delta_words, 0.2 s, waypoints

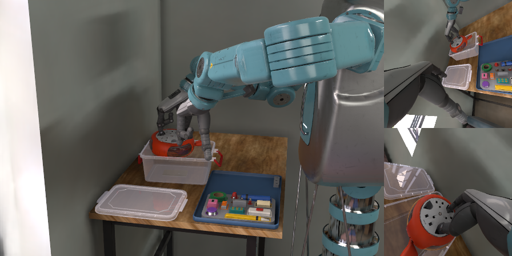R -62 468 1435, -1 100 0, -96 -1 -26, 17, tips 15 25 124, 15 69 125, 6 45 63. L 5 377 1051, 0 100 0, 55 0 -83, 71, tips 15 12 123, 15 -104 124, 6 -44 74. Base. Camera 598, 0 30 95, 100 -1 0

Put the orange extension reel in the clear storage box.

R right 1 down 58 tipaway 0 close 15t504531488i505470488m500499500 L down 1 open 1t500500500i500498500m500500500 B499500500
